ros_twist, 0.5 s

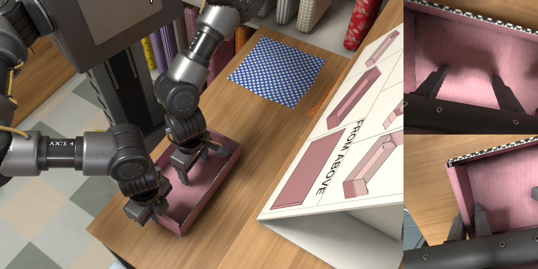R 524 -233 31, 0 1 -100, -29 96 1, 14. L 478 -79 15, 1 0 -100, 29 -96 0, 79. Base. Camera 908 -316 887, -47 30 -83, 63 78 -8

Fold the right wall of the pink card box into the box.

right_twist: {linear: {x: 0.000, y: 0.000, z: 0.001}, angular: {x: 0.00, y: 0.01, z: 0.00}}
right_gripper: {position: 0.005}
left_twist: {linear: {x: 0.000, y: 0.000, z: 0.000}, angular: {x: 0.00, y: 0.00, z: 0.00}}
left_gripper: {position: 0.081}
cmd_vel: {linear: {x: 0.000, y: 0.000}, angular: {z: 0.000}}
